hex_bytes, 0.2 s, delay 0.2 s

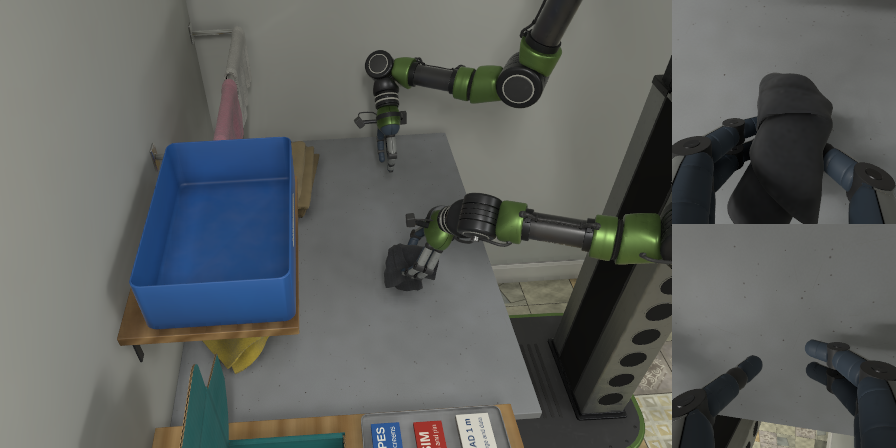R 109 903 1198, 2 98 -17, -13 17 98, 39, tips 0 -29 145, 12 28 146, -12 28 146. L 131 917 847, -50 87 -2, -4 0 100, 29, tips 0 21 145, 12 -24 146, -12 -25 146. Base. Camera 1001, -2 68 73, 100 3 0

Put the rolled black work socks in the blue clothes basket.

800800800800800800AFE8008008008008008008008008008597C078E800800800CBC800800800800800800800800800800800800
